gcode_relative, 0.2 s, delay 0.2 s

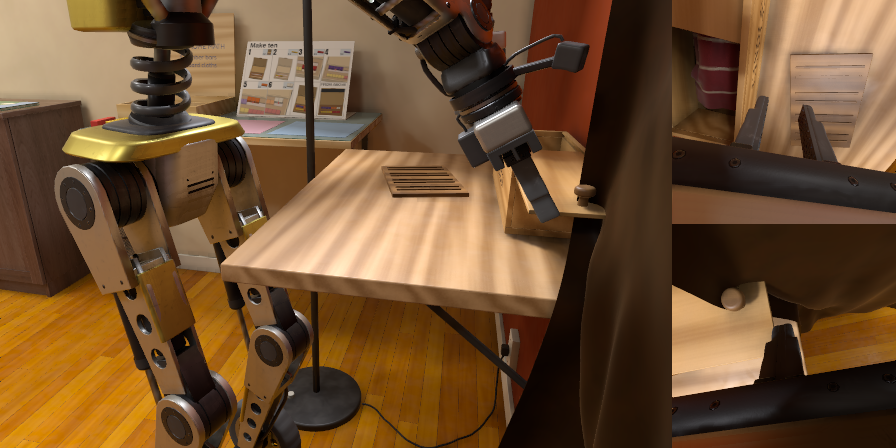R 581 -26 100, 51 15 -85, 29 -96 0, 0. L 394 319 158, 9 2 -100, -95 -28 -9, 34. Base. Camera 645 -569 271, -48 80 -35, 86 51 -1

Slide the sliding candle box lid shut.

T1 G91 G1 X-10.9 Y40.0 Z0.2
